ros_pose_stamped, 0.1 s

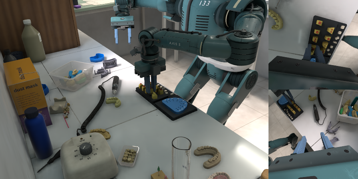R 396 -181 142, 32 54 -77, 86 -51 0, 50. L 452 141 46, 0 0 -100, -100 0 0, 15. Base. Camera 895 838 515, -41 -77 -49, -87 50 -6
right_pose: {position: {x: 0.3962, y: -0.1811, z: 0.1422}, orientation: {x: -0.818, y: -0.467, z: -0.293, w: 0.165}}
right_gripper: {position: 0.0498}
left_pose: {position: {x: 0.4521, y: 0.1412, z: 0.0459}, orientation: {x: -0.707, y: 0.707, z: -0.001, w: 0.000}}
left_gripper: {position: 0.0149}
base: {forward: 0.0000, left: 0.0000, turn_left: 0.000}

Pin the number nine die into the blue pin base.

right_pose: {position: {x: 0.3960, y: -0.1811, z: 0.1416}, orientation: {x: -0.818, y: -0.467, z: -0.293, w: 0.165}}
left_pose: {position: {x: 0.4513, y: 0.1441, z: 0.0676}, orientation: {x: -0.726, y: 0.688, z: -0.002, w: 0.000}}
left_gripper: {position: 0.0000}
